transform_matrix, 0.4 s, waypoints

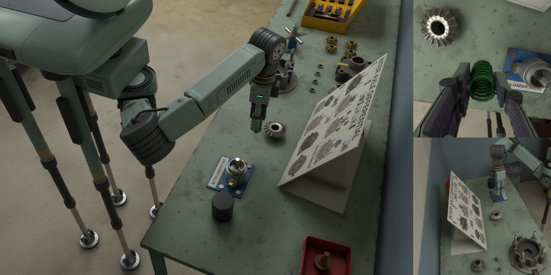R 596 54 146, 0 0 -100, 17 -99 0, 31. Camera 747 -686 865, -26 63 -73, 92 39 0
matrix: 0.986 0.167 0.004 0.596 0.167 -0.986 0.003 0.054 0.004 -0.002 -1.000 0.146; gripper: 0.031

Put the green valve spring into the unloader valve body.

matrix: 0.986 0.167 0.002 0.586 0.167 -0.986 0.001 -0.034 0.002 0.000 -1.000 0.169; gripper: 0.020
